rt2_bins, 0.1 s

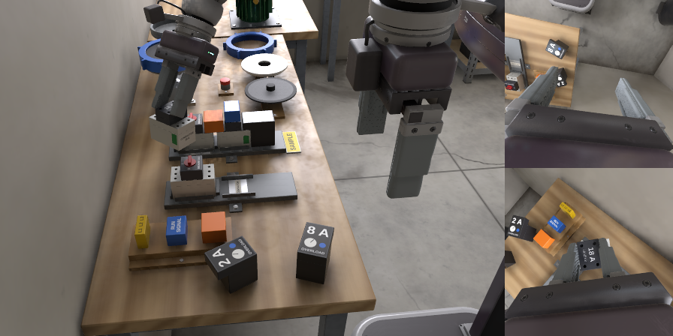R 618 -151 180, 40 48 -78, 76 -65 -1, 34. L 364 198 314, 0 0 -100, 0 100 0, 94. Base. Camera 522 557 590, -5 -78 -62, -100 8 -3

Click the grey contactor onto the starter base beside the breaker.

0 119 131 130 127 127 143 191 128 128 128 128 128 128 0 128 128 128
